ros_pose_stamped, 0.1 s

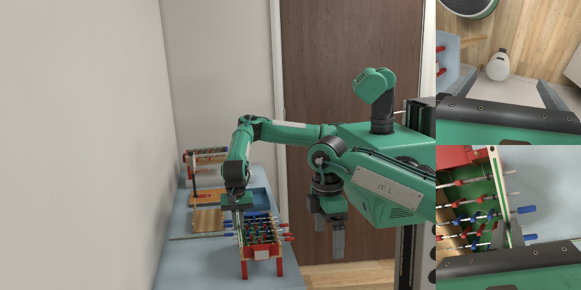R 566 16 901, 0 0 -100, 100 -6 0, 11. L 395 436 1072, 0 0 -100, 0 100 0, 110. Base. Camera 665 1196 1550, -4 -96 -28, -99 7 -9
right_pose: {position: {x: 0.5660, y: 0.0155, z: 0.9006}, orientation: {x: 0.728, y: 0.686, z: 0.001, w: 0.001}}
right_gripper: {position: 0.0107}
left_pose: {position: {x: 0.3952, y: 0.4360, z: 1.0716}, orientation: {x: 0.000, y: -1.000, z: 0.001, w: 0.001}}
left_gripper: {position: 0.1100}
base: {forward: 0.0000, left: 0.0000, turn_left: 0.000}

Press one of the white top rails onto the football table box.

right_pose: {position: {x: 0.5664, y: 0.0154, z: 0.8948}, orientation: {x: 0.728, y: 0.685, z: 0.001, w: 0.003}}
right_gripper: {position: 0.0004}
left_pose: {position: {x: 0.3954, y: 0.4358, z: 1.0715}, orientation: {x: 0.000, y: -1.000, z: 0.000, w: 0.001}}
